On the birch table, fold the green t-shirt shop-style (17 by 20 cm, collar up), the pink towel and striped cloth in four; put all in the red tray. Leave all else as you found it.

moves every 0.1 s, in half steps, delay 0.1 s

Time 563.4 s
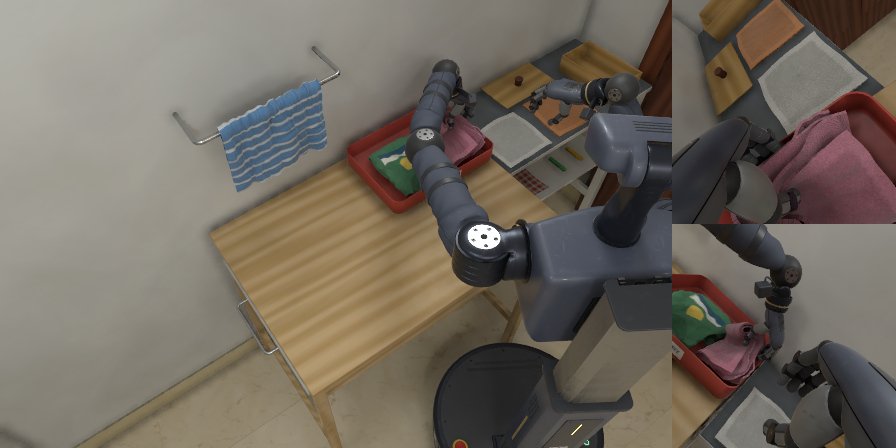C555 R615760521479596518428472564039t515519624i521574625m504574625r487575622l472577610e669784460 L565797553480597487420476445030t513475624i520430624m504431625r487433621l472432610e531737473

L495498497501500496500t502507501i500494501m500493500r500491500l500491500
L497498497503500497500t501503501r500495500
Ll500497500
Li500499500
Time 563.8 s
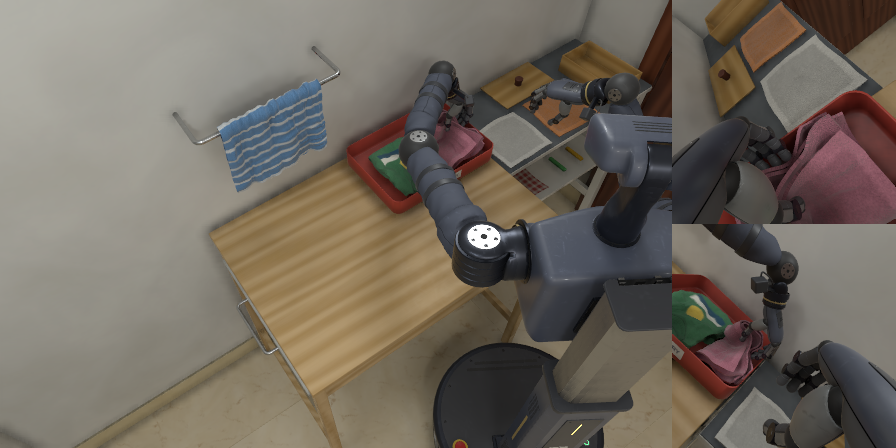C555 R615760521479596518428472564039t515519624i521574625m504574625r487575622l472577610e669784460 L564797552482598489419479445044t515483624i521424625m504424625r488423622l472422610e528738472

hold
hold
hold
L499494498501498498500
L497490497501496496500
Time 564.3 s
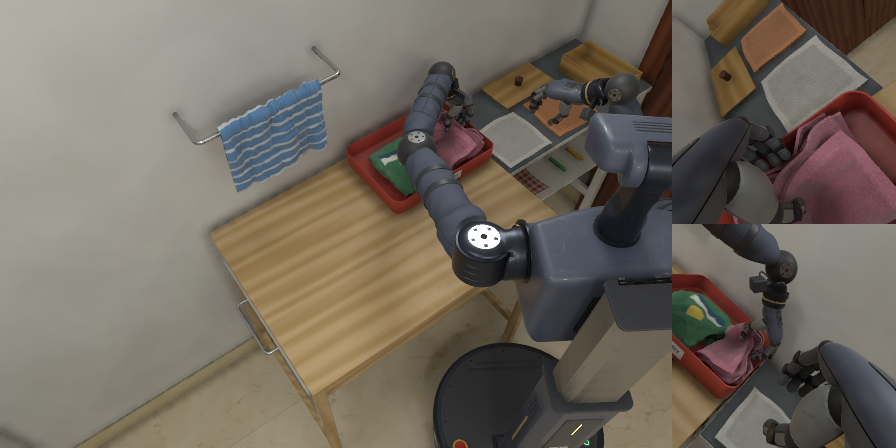C555 R615760521479596518428472564039t515519624i521574625m504574625r487575622l472577610e669784460 L564796552483598489419480445044t515483625i521424625m504424625r488423622l472421609e527738472

L494484498503496497500
L494482498503494495500
L494478498506492493500e471488490
L495476497506492493500e468484487
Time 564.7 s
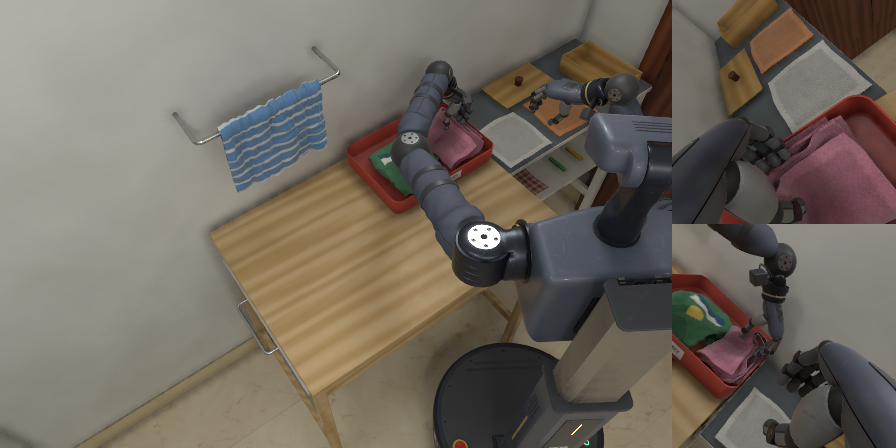C555 R615760521479596518428472564039t515519624i521574625m504574625r487575622l472577610e669784460 L563793552487599491421484441044t515483625i521424625m504424625r488423622l472421609e522736470

L491474496506492493500
L491474494506490493500
L493472496506490493500
L493474496506492493500
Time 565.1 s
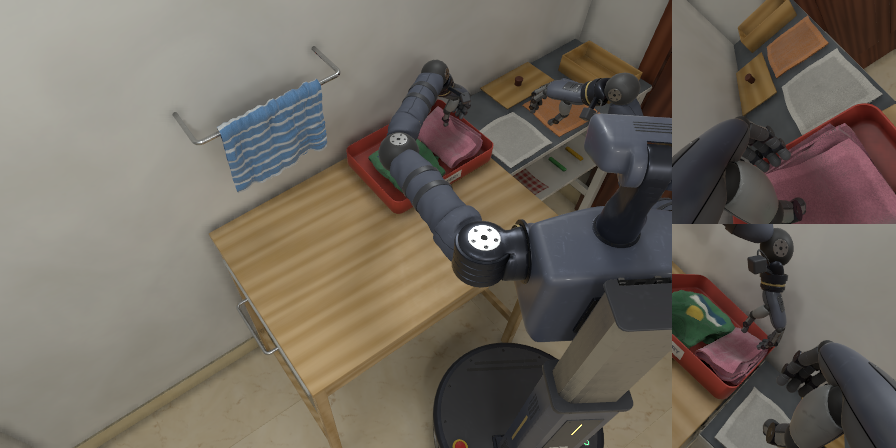C555 R615760521479596518428472564039t515519624i521574625m504574625r487575622l472577610e669784460 L562787551492600494425491435044t515483625i521424625m504424625r488423622l472421609e515734467

L493478496504492493500
L495482497503494495500
L496486499503496497500
L498488499503496497500
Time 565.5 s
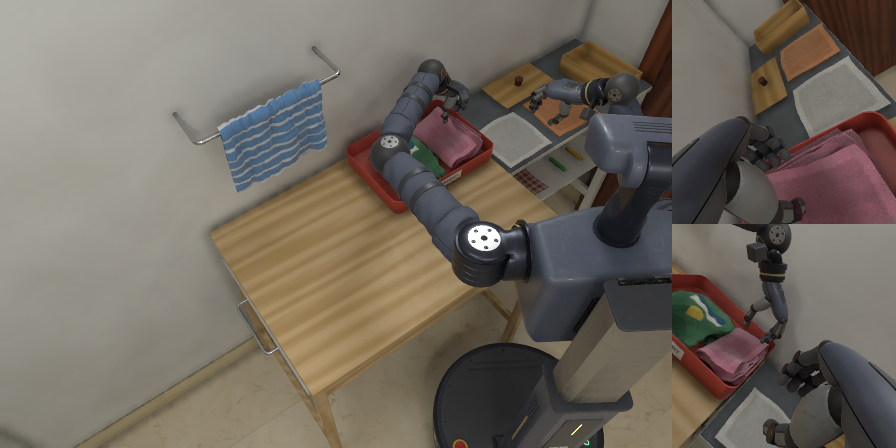C555 R615760521479596518428472564039t515519624i521574625m504574625r487575622l472577610e669784460 L561783551497600497428496431044t515483625i521424625m504424625r488423622l472421609e511733465

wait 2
L500500500
hold
R500498500 L501498498
R500490500e500490500 L501490498e498488499
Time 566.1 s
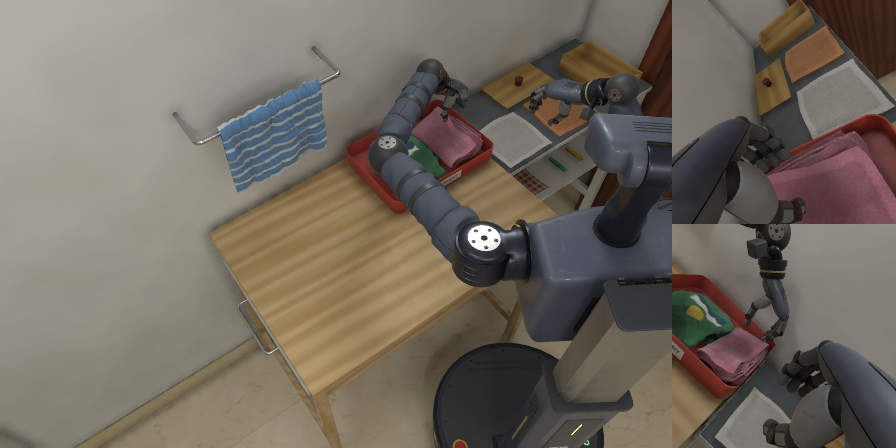C555 R615760521479596518428472564039t515519624i521574625m504574625r487575622l472577610e669784460 L561782551498600498428497430044t515483625i521424625m504424625r488423622l472421609e511732465

R501474498e501474498 L500474500e500472500
R501458498e501460498 L500458500e500458500
R501450498e499452502 L501448498e500452500
R500446500e498450506 L501446498e500452500
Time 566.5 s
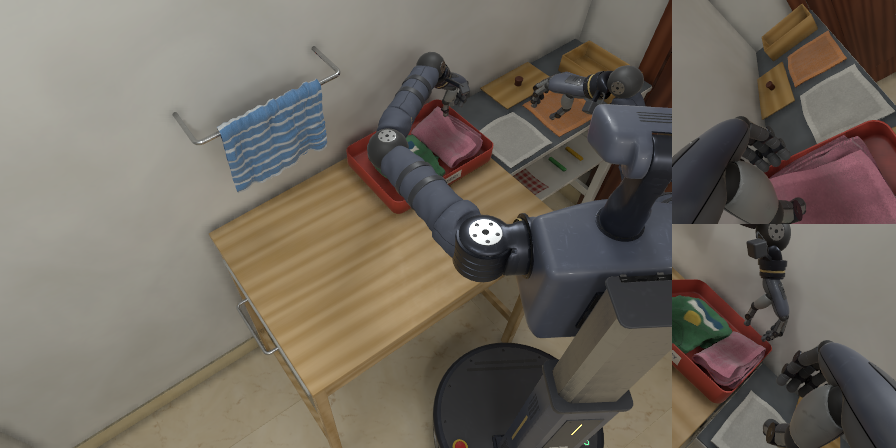C555 R615750521479596518428472564039t515519624i521574625m504574625r487575622l472577610e669776460 L561773551498600498428497430044t515483625i521424625m504424625r488423622l472421609e511725465

R500450500e499452504 L500450500e500454500
R500456500e500456500 L500456500e500456500
R500460500e501458498 L500460500e500458500
R502468501e502464494 L500468500e500462500
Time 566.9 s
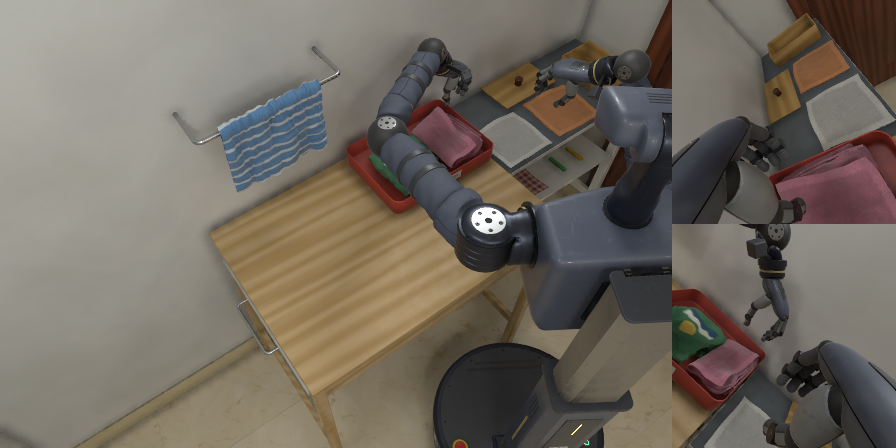C555 R615742521479596518428472564039t515519624i521574625m504574625r487575622l472577610e669766461 L561764551498600498428497430044t515483625i521424625m504424625r488423622l472421609e511715465

R502484499e502480492 L500482500e500476500
L500496500
hold
hold
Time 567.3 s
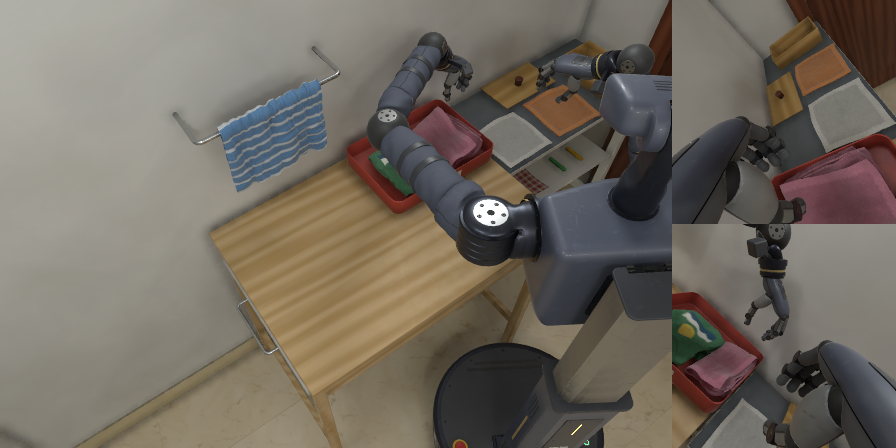C555 R616740521479596518428473564039t515519624i521574625m504574625r487575622l472577610e669764460 L560763551498600498428497430044t515483625i521424625m504424625r488423622l472421609e511712465

hold
L499490489502496499500
L499482479503494497500
R498498499 L496478474503494497500
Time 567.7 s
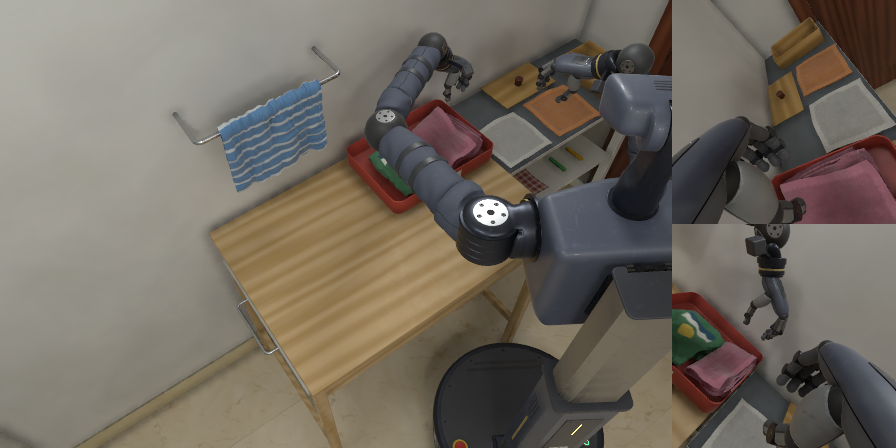C555 R616740521479596518428472564039t515519624i521574625m504574625r487575622l472577610e669764460 L560760548499600499430499428044t515483625i521424625m504424625r488423622l472421609e508711463

L496478474505494497500
L496476474505492497500
L496476474503492497500
L497474472503492497500
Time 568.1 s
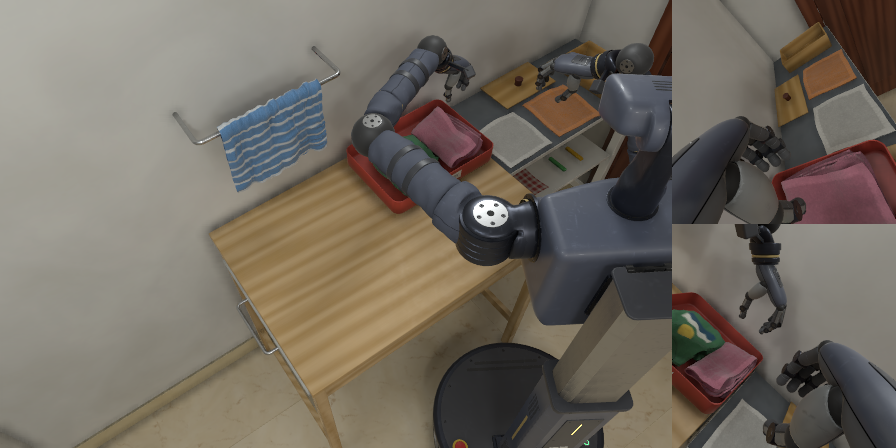C555 R615740521479596518428472564039t515519624i521574625m504574625r487575622l472577610e669764460 L560755543501600502434502425044t515483625i521424625m504424625r488423622l472421609e501709458

L496474468505490495500t500499500m500501500
L495472465505490495500
L493470465505490495500
L491466464505488495500
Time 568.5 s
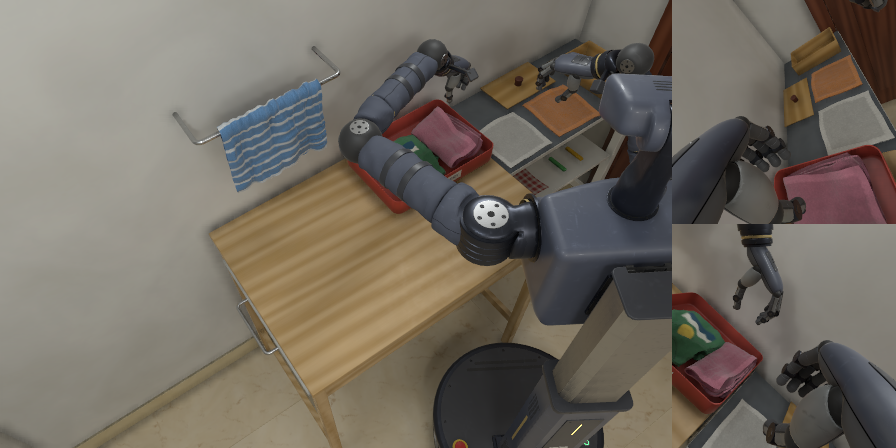C555 R615740521479596518428472564039t515519624i521574625m504574625r487575622l472577610e669764460 L559750537504600506440507421043t515482625i521424625m504424625r488423622l472421609e494707451

L489464462505488495500i500501500r500501500l500501500e468482463
L487462462505486497500e472478464
L484458461503486497500
L478458459503484497500
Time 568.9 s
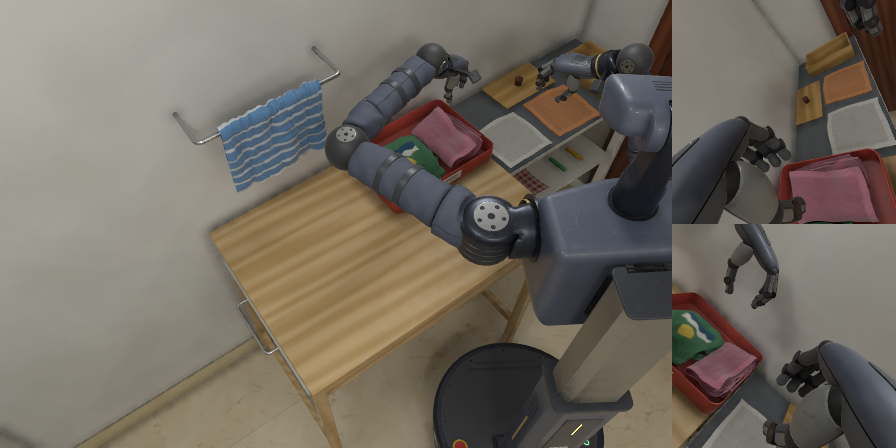C555 R615740521479596518428472564039t515519624i521574625m504574625r487575622l472577610e669764460 L556742529506599510448512415043t515482625i521425625m504425625r488424622l472422609e488703443

L473454460503482497500
L469454459503482497500
L468450458502482499500
L464446455504480501500
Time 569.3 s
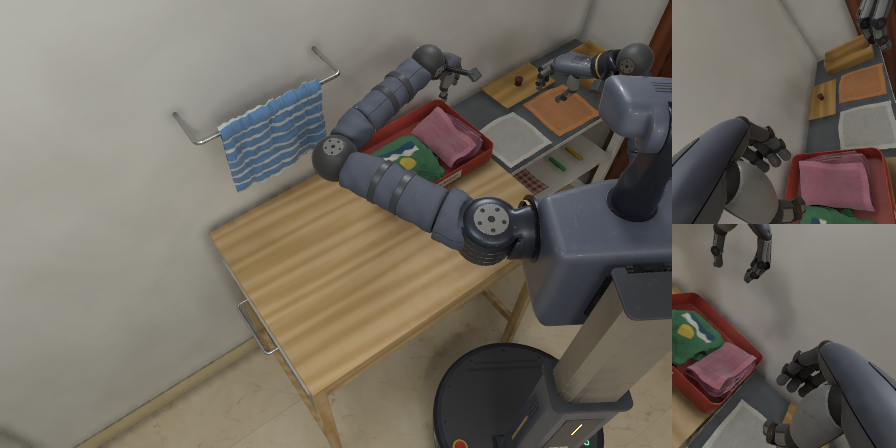C555 R615740521479596518428472564039t515519624i521574625m504574625r487575622l472577610e669764460 L549732520506599514460515409042t515482625i521425625m504425625r488424622l472422609e482701434

L462442455503478503500t500499500
L460440454503476503500
L458438454505476503500
L454440453505474505500e486484459
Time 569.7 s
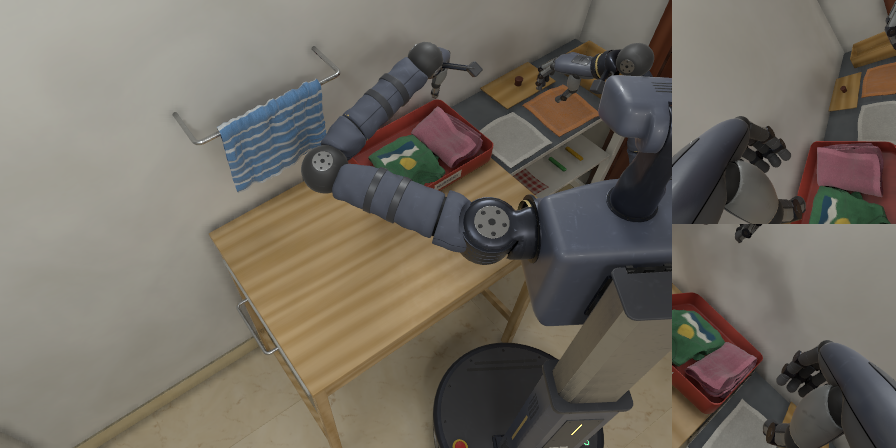C555 R615740521479596518428472564039t515519624i521574625m504574625r487575622l472577610e669764460 L540720511502598519476518405042t515481625i521425625m504425625r488424622l472422609e478699424

L454442453505474505500t500499500r500501500l500501500e488482460
L454444453505474505500i500501500m500501500
L454448453504474507500
L453452457504474507500
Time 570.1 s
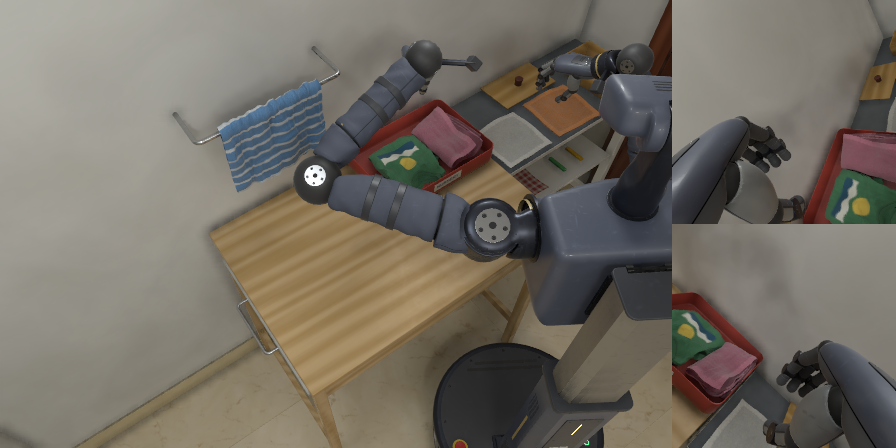C555 R615740521479596518428472564039t515519624i521574625m504574625r487575622l472577610e669764460 L530708501494597522494522403040t515481625i521425625m504425625r488425622l472423609e475696416

L453458459505476505500
L453464459505476505500
L452470461503476505500
L453474467503478503500
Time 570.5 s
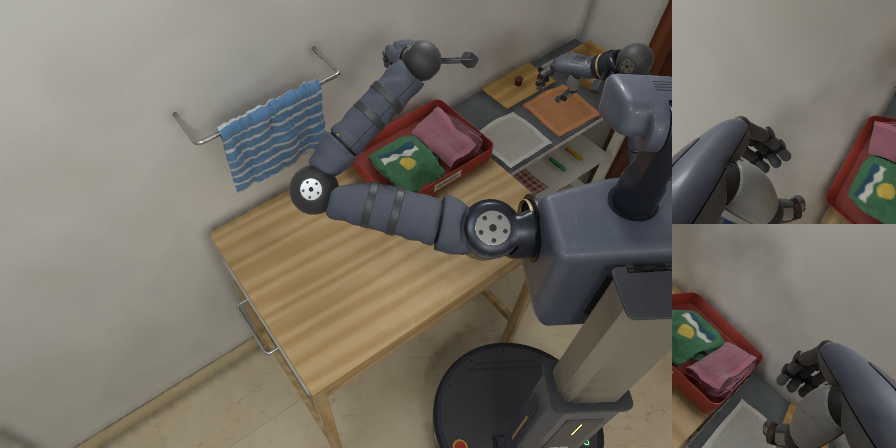C555 R615740521479596518428472564039t515519624i521574625m504574625r487575622l472577610e669764460 L518699491486596524513526404040t515481625i521426625m504425625r488425622l472423609e474697411

L451476473505478503500i500501500m500501500r500501500l500501500
L446478478505478503500
L444482483503480503500t500498499i501500500m499500500
L443484487503482503500t500499500i501500500m500501500
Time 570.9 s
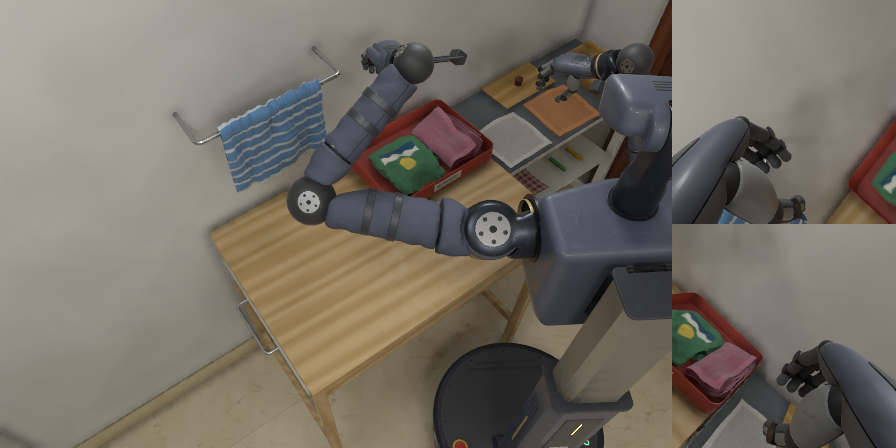C555 R615740521479596518428472564039t515519624i521574625m504574625r487575622l472577610e669764460 L508695488481595525525529408039t515480625i521426625m504426625r488426622l472424609e473698406

L443484489503482505500t500499500m500500501
L444486493503482503500i500501500m500501500
L447488496503484503500
L449490497503484503500
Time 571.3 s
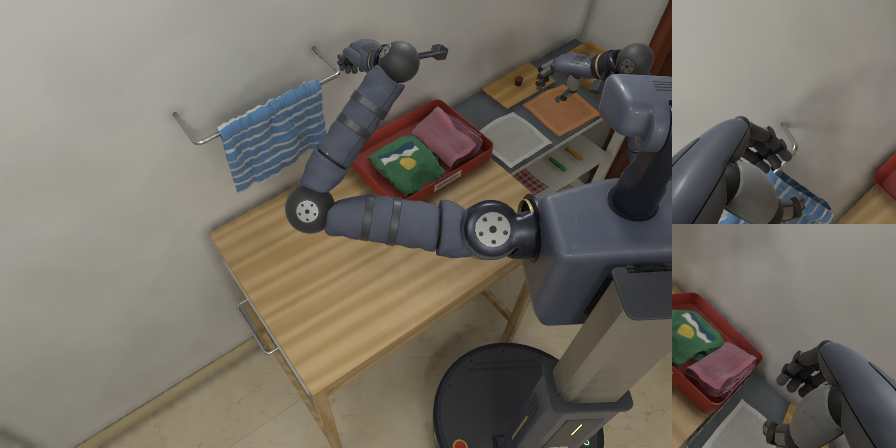C555 R615740521479596518428472564039t515519624i521574625m504574625r487575622l472577610e669764460 L496692486476594524536532413037t515479625i521427625m504427625r488426622l472424609e472700403

L451492497503486503500r500501500l500501500
L453494498501488502500
L457494499501488502500
L459496499503488503500
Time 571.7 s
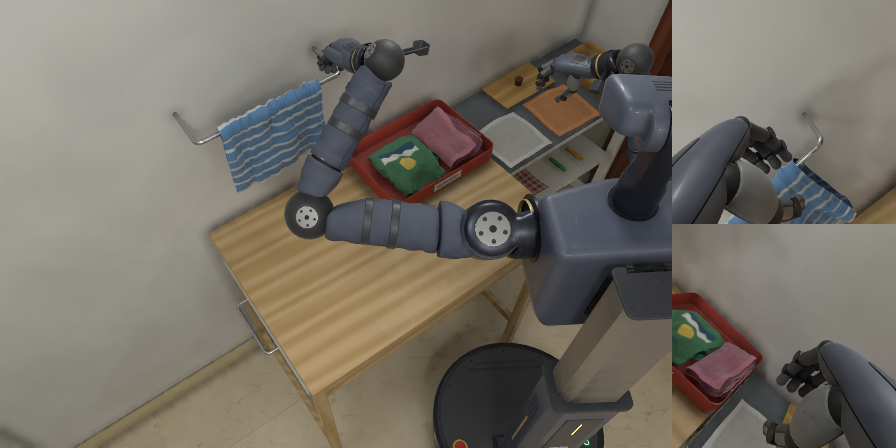C555 R615740521479596518428472564039t515519624i521574625m504574625r487575622l472577610e669764460 L485691486472593523544534417037t515479625i521427625m504427625r488427622l472425609e472701401

L463496501503490503500
L465496501502490501500
L465496501502490501500
L467498502501492502500
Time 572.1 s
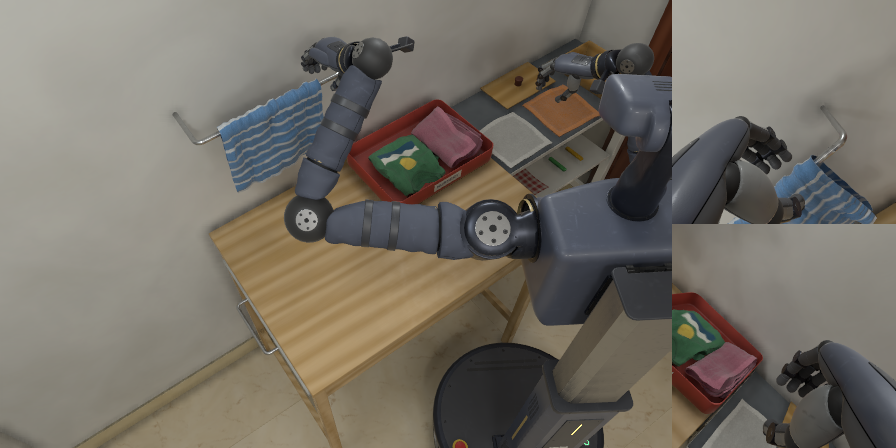C555 R615740521479596518428472564039t515519624i521574625m504574625r487575622l472577610e669764460 L476690486469592523550536422037t515479625i521427625m504427625r488427622l472425609e472702400

L469500500501492502500
L482500499
L494500500502498501500
hold
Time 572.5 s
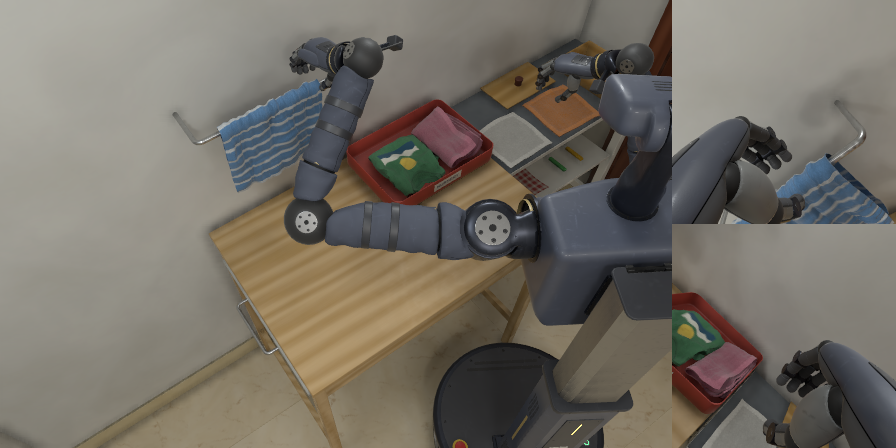C555 R615740521479596518428472564039t515519624i521574625m504574625r487575622l472577610e669764460 L473690486468592523552537423037t515479625i521427625m504427625r488427622l472425609e472703399

hold
L501502504
L500504508
L498508514
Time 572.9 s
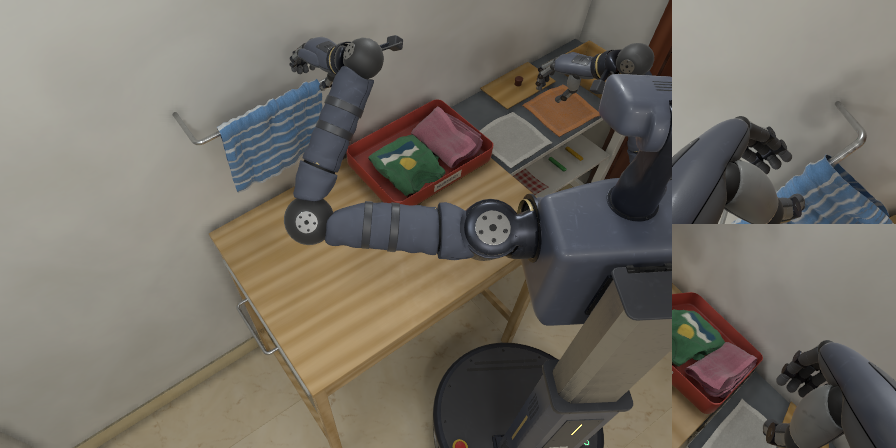C555 R615740521479596518428472564039t515519624i521574625m504574625r487575622l472577610e669764460 L473691488468592523552537424037t515479625i521427625m504427625r488427622l472425609e472703400

L498510516
L497512518
L497514518
L495516519
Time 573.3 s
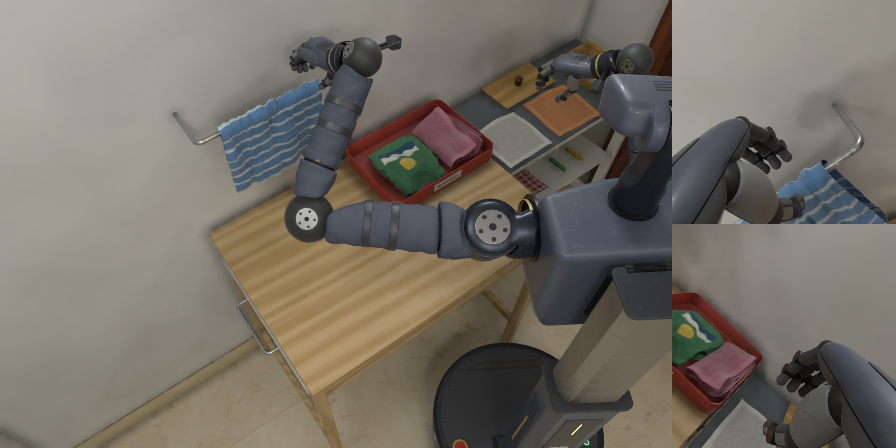C555 R615740521479596518428472564039t515519624i521574625m504574625r487575622l472577610e669764460 L472693491468592523552537423037t515479625i521427625m504427625r488427622l472425609e472703401

L495518519
L492522516
L491524512
L489526510
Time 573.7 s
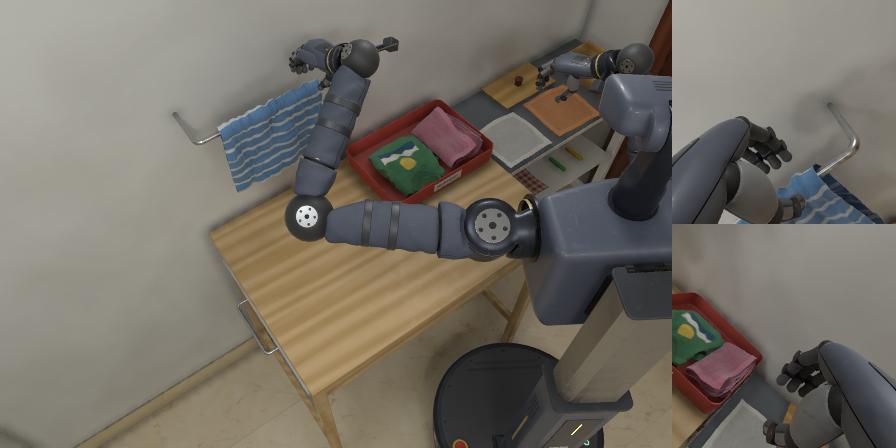C555 R615740521479596518428472564039t515519624i521574625m504574625r487575622l472577610e669764460 L471697495468592523552537423037t515479625i521427625m504427625r488427622l472425609e472703401

L490526508
L490524506
L495522505
L495520505
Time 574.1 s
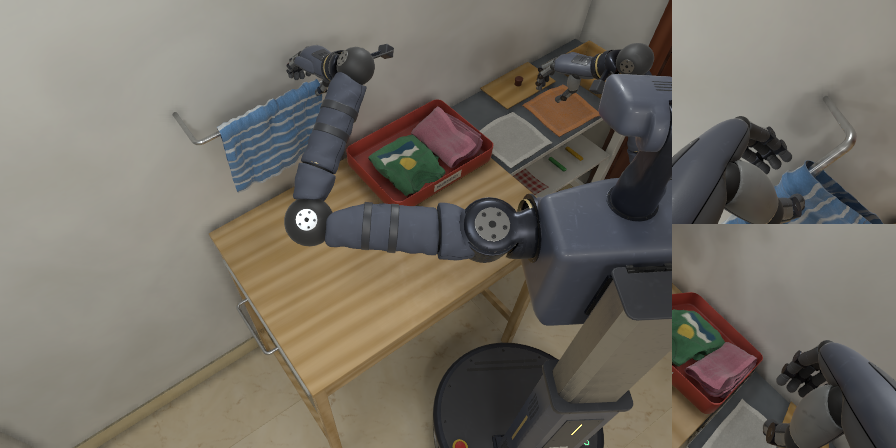C555 R615740521479596518428472564039t515519624i521574625m504574625r487575622l472577610e669764460 L469703496468592523552537423037t515479625i521427625m504427625r488427622l472425609e471705399

L495516503
L496514501
L498512501
hold
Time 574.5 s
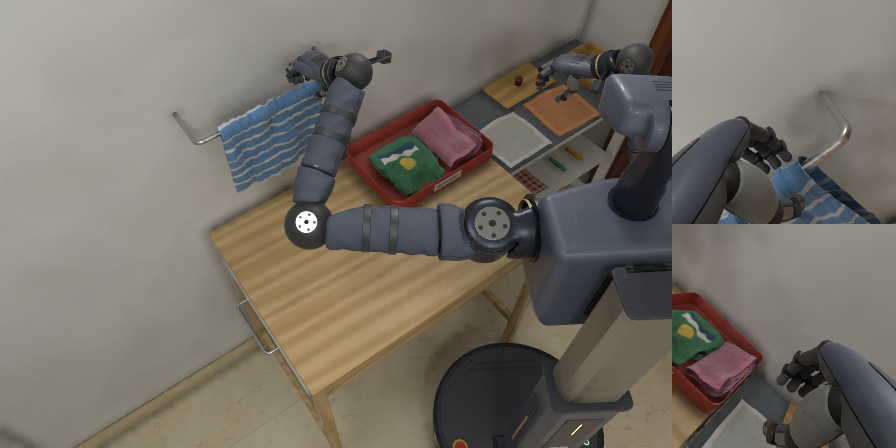C555 R615740521479596518428472564039t515519624i521574625m504574625r487575622l472577610e669764460 L468706497468592523552537423037t515479625i521427625m504427625r488427622l472425609e471706398

L500502500
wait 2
Lt500495500i500504500m500504500r500504500l500504500
Lm500505500r500505500
Lt500495500i500504500m500505500r500505500l500504500
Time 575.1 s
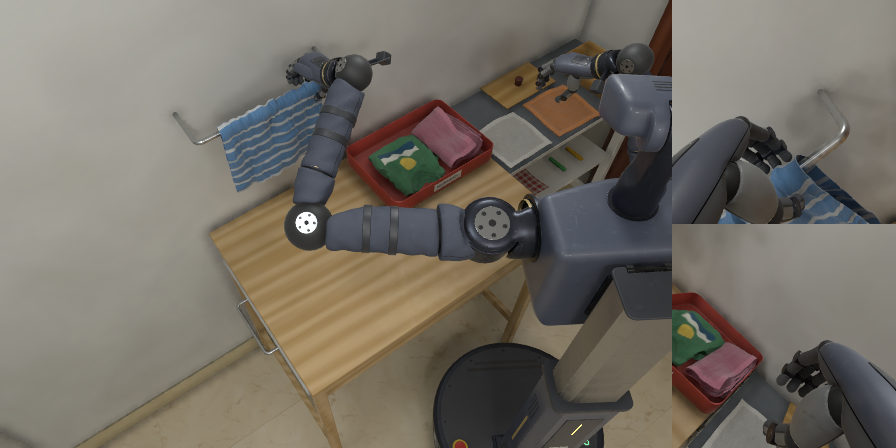C555 R615740521479596518428472564039t515519624i521574625m504574625r487575622l472577610e669764460 L468706497468592523552537423033t515477625i521429625m504429625r488429622l472427609e471706398

Lt500495500i500504500m500505500r500505500l500505500
Lt500495500i500504500m500505500r500505500l500505500
Lt500495500i500504500m500505500r500505500l501506500
Lt500495500i500504500m500505500r500505500l501506500
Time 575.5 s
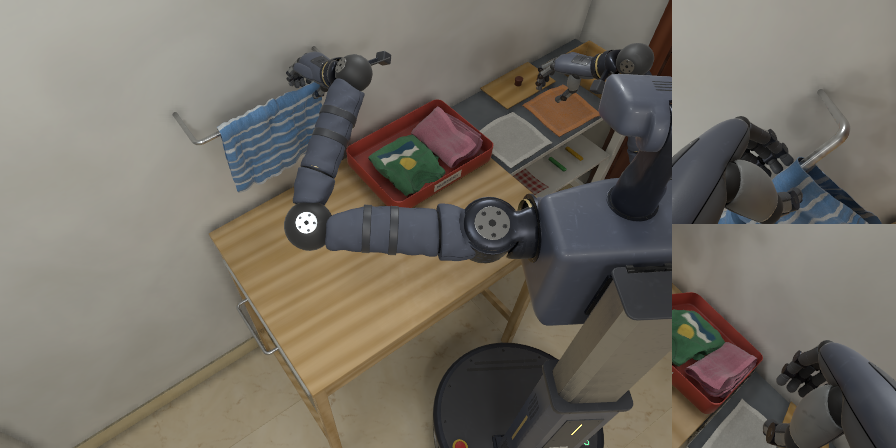C555 R615740521479596518428472564039t515519624i521574625m504574625r487575622l472577610e669764460 L468706497468592523552537423021t515471625i521434625m504435625r488435622l472433609e471706398

Lt500495500i500504500m500505500r500505500l500506500
Lt500495500i500505500m500506500r500505500l500506500
Lt500495500i500505500m500506500r500505500l500506500
Lt500495500i500506500m500507499r500505500l500506500
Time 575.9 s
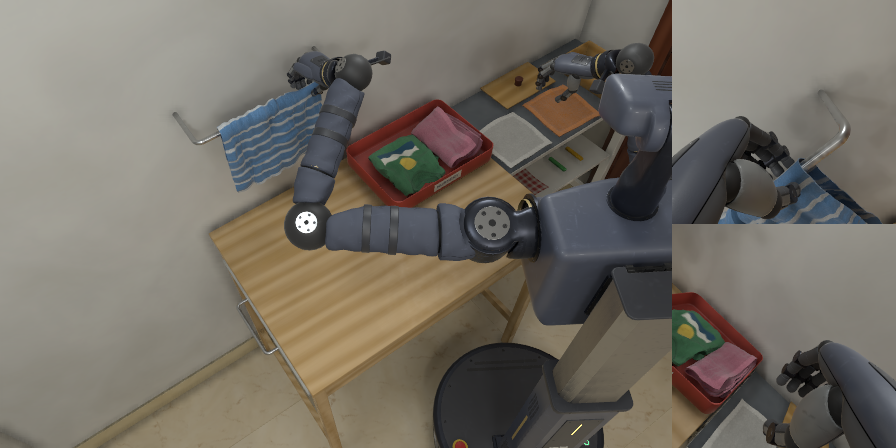C555 R615740521479596518428472564039t515519624i521574625m504574625r487575622l472577610e669764460 L468706497467592523552538424012t515465625i521437626m504438626r488441622l472440610e471706398

Lt500495500i500507500m500502499r500505500l500506500
Lt500494499i499508499r500506500l500506500
Lt500492499i499504498r500506499l500506500
Li499507498m501503499r500504499l500503500
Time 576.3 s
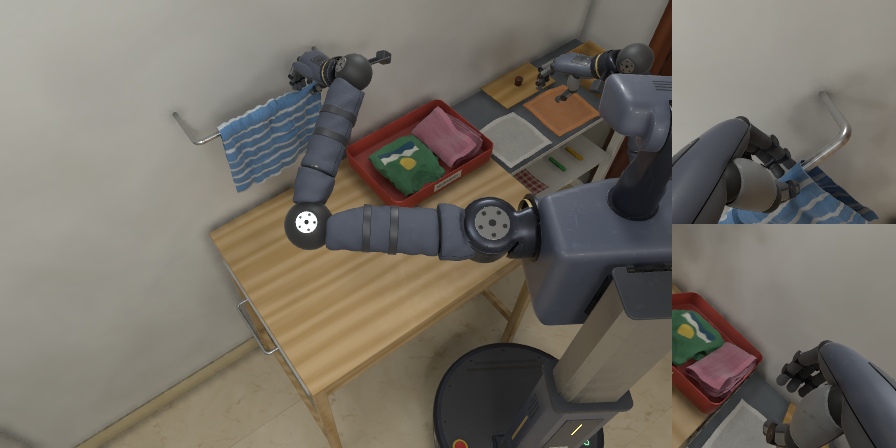C555 R615740521479596518428472564039t515519624i521574625m504574625r487575622l472577610e669764460 L468706497467592523552538424010t515463625i522438627m503439626r487445623l472448610e471706398

Lt500491497i500510497m501505498l501499499
Lt501487495i500512497m501506498
Lt501485494i499514496r501504498l500498500
Lt501486495i499512496
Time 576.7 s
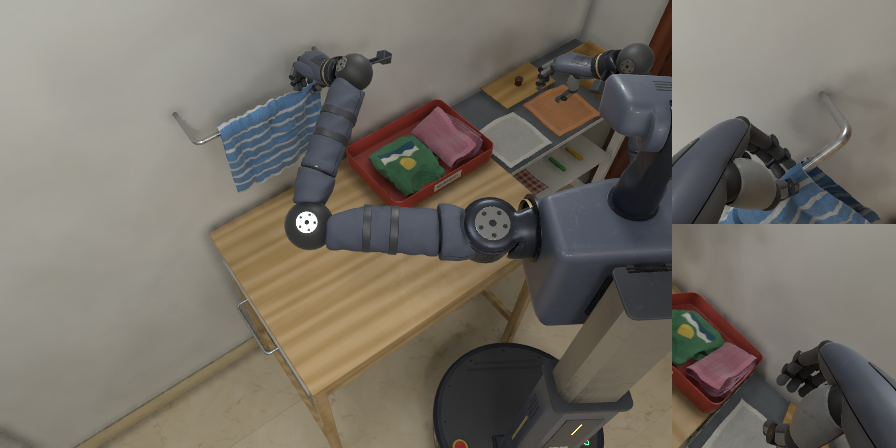C555 R615740521479596518428472564039t515519624i521574625m504574625r487575622l472577610e669764460 L468705497467592523552538424007t515462625i522439627m504440626r487446622l473448609e471705398

Lt501490497i499510497m500504498r501502499
Lr500501500
hold
Lm500503499
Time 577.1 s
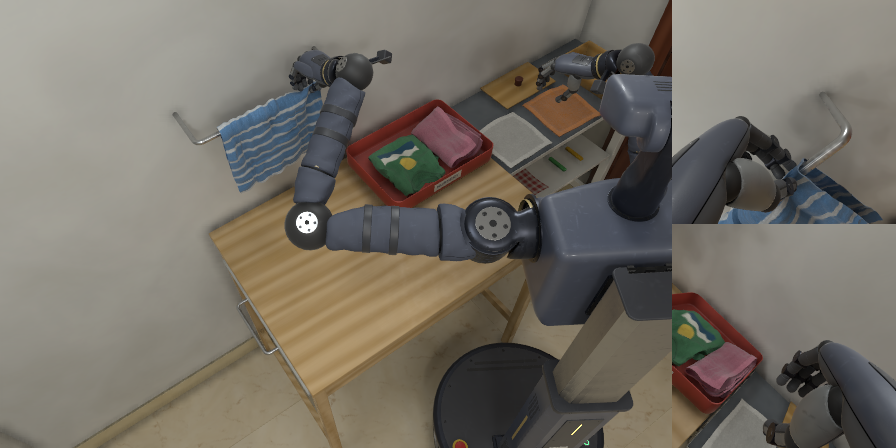C555 R615740521479596518428472564039t515519624i521574625m504574625r487575622l472577610e669764460 L468705497467591524552538424004t514460624i522440627m504441625r488448622l472448609e471705398

hold
hold
hold
hold
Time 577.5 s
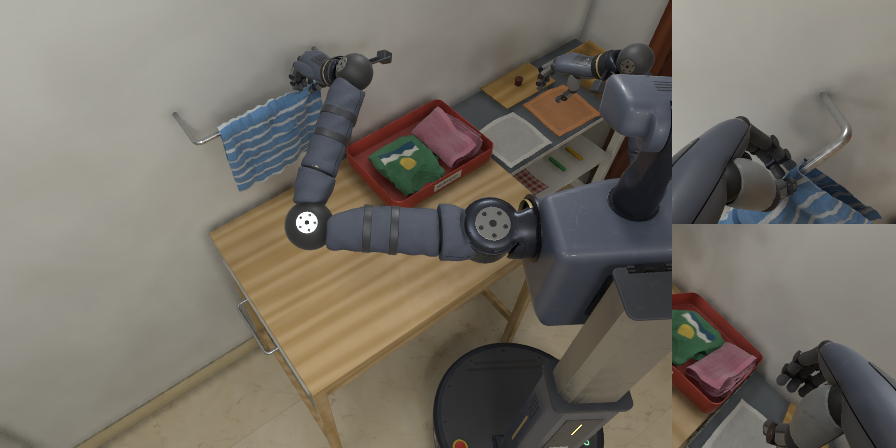C555 R615740521479596518428472564039t515519624i521574625m504574625r487575622l472577610e669764460 L468705497467591524552538424004t514460624i522440627m504441625r487448622l472448609e471705398

hold
hold
hold
hold
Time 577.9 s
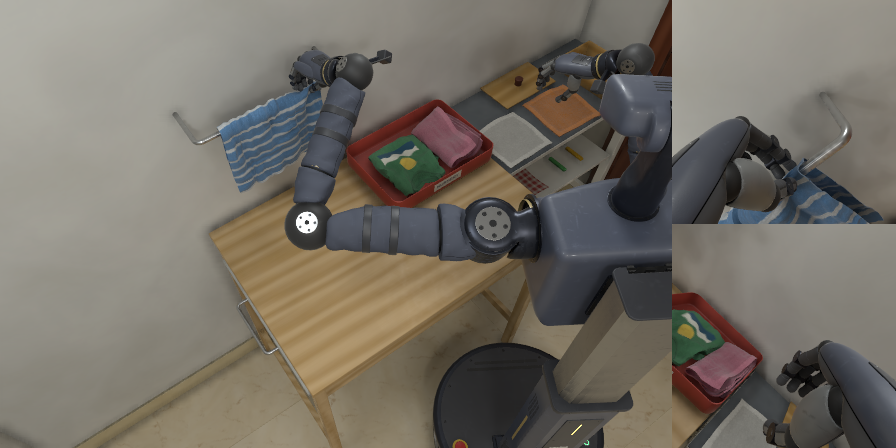C555 R615740521479596518428472564039t515519624i521574625m504574625r487575622l472577610e669764460 L468705497467591524552538424004t514460624i522440627m504441625r487448622l472448609e471705398

hold
hold
hold
hold
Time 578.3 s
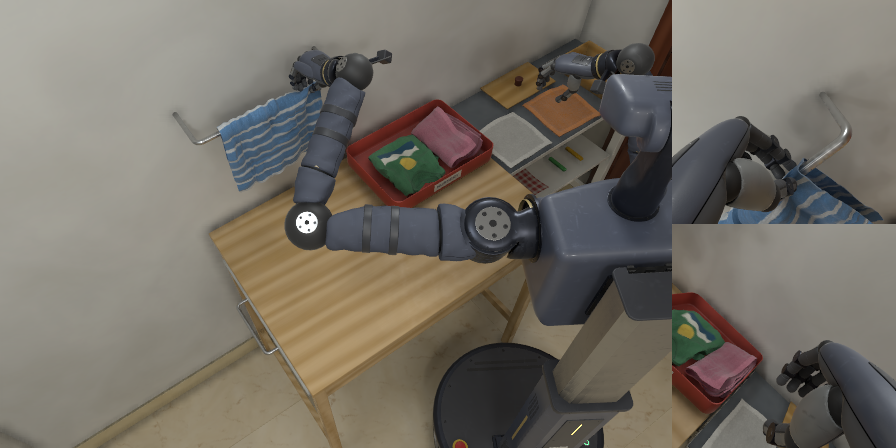C555 R615740521479596518428472564039t515519624i521574625m504574625r487575622l472577610e669764460 L468705497467591524552538424004t514460624i522440627m504441625r488448622l472448609e471705398

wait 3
L498506499
L500504500
L501502498
L502500499r500501500
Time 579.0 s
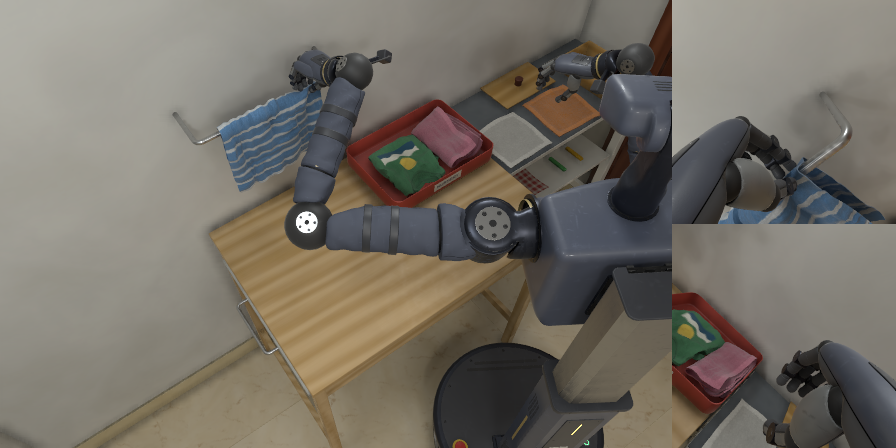C555 R615740521479596518428472564039t515519624i521574625m504574625r487575622l472577610e669764460 L468705497467592523552538424003t514459624i522440627m504442625r488449622l472448609e471705398

L502498499
L502496499
L503496497t502492497i499510497m500502499r500501500
L503494497t502491497i499510497
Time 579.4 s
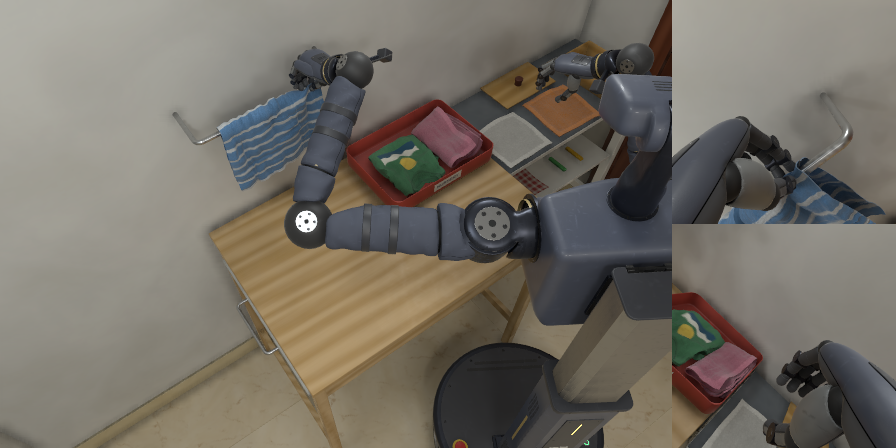C555 R615740521479596518428472564039t515519624i521574625m504574625r487575622l472577610e669764460 L468704496468592523552538424000t514458624i522442626m504443625r488450622l472448609e471705399

L503494497t502490496
L503494497t502489496i499509497m500503499
L502494499t502488496
L502492499t502487495i499510496
